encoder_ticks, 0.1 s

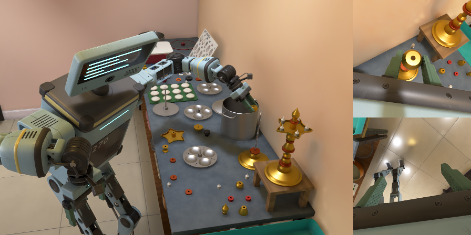R joints 17 122 20 118 124 -85 35, 372 -374 383, 0 0 -100, 0 -100 0, 110. L joints 88 93 -60 103 -99 48 14, 529 561 313, 74 1 -67, 0 -100 -1, 37. Torso joints 436. Base. Camera 988 -841 1169, -45 71 -54, 84 54 0
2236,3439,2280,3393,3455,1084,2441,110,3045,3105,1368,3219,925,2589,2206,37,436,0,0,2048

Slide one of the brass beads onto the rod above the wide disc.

2236,3439,2280,3393,3455,1084,2441,110,3022,3116,1349,3230,915,2552,2215,27,436,0,0,2048
